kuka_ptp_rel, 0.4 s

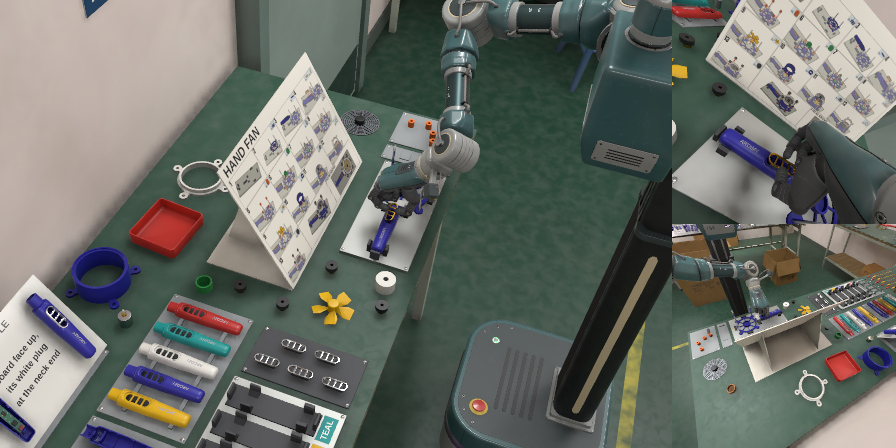R joints 74 14 -114 111 28 -83 113, 426 80 798, 0 0 -100, 100 0 0, 6, tips 18 32 106, 18 61 108, 6 44 64, -10 41 57, -22 41 52. Torso joints 708. Base. Camera 197 1239 1963, 20 -67 -72, -94 -34 5

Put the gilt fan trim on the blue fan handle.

PTP_REL {A1 -0.56, A2 2.13, A3 0.10, A4 0.77, A5 -1.90, A6 3.48, A7 0.34}
GRIP(0.0)
